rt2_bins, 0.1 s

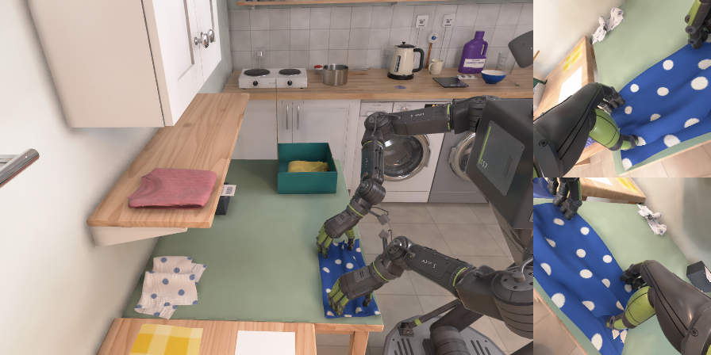R 488 -18 835, 3 0 -100, 93 36 3, 75, tips 14 -2 124, 20 87 125, 4 89 125, -13 83 122, -28 85 109. L 475 185 835, 2 0 -100, -100 -1 -2, 64, tips 17 -5 124, 21 -84 125, 4 -86 125, -12 -81 122, -27 -81 109. Base. Camera 648 851 1625, 6 -86 -51, -100 -5 -3

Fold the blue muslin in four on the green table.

0 129 131 128 128 128 128 63 128 128 128 128 128 128 128 128 128 128 128 128 128 128 128 130 131 128 128 128 128 95 128 128 128 128 129 128 128 129 128 128 129 128 128 128 128 128 128 128
